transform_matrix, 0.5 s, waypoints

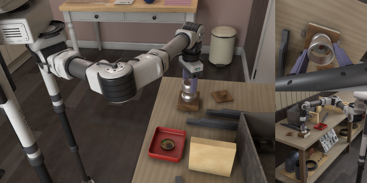R 734 39 894, 0 0 -100, -33 94 0, 58. Base. Camera 609 -795 1489, -8 80 -59, 100 5 -7
matrix: -0.944 -0.329 0.002 0.734 -0.329 0.944 0.002 0.039 -0.002 0.002 -1.000 0.894; gripper: 0.058
base: 0.000 0.000 0.000

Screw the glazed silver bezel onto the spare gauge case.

matrix: -0.942 -0.337 0.002 0.734 -0.337 0.942 0.002 0.039 -0.003 0.002 -1.000 0.871; gripper: 0.048
